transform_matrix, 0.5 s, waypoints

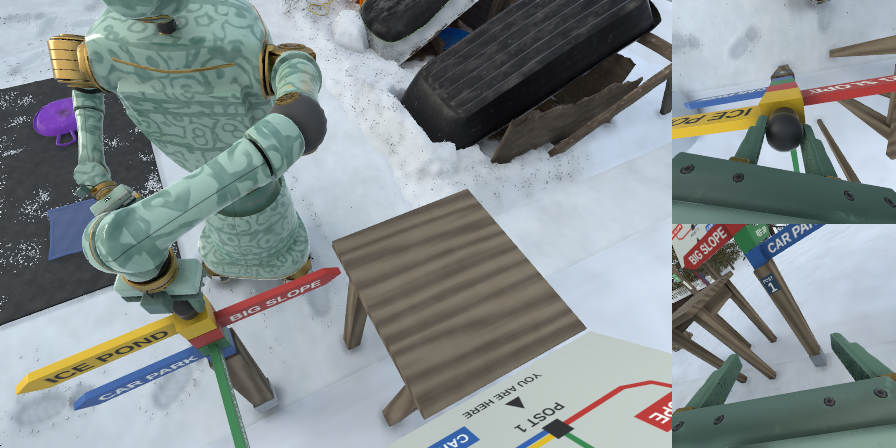R 310 -215 695, 66 68 -31, 62 -73 -28, 110. L 628 110 973, 0 0 -100, -10 100 0, 40. Base. Camera 849 369 1565, -56 -2 -83, -5 100 1
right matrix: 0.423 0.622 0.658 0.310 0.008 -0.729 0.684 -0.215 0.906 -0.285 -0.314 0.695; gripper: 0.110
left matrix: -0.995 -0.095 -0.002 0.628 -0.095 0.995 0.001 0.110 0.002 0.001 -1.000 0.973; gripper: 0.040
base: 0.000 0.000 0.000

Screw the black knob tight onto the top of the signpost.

right matrix: 0.422 0.623 0.659 0.309 0.007 -0.729 0.684 -0.215 0.907 -0.284 -0.312 0.695
left matrix: -0.539 -0.843 -0.002 0.627 -0.843 0.539 -0.001 0.108 0.002 0.001 -1.000 0.974; gripper: 0.053
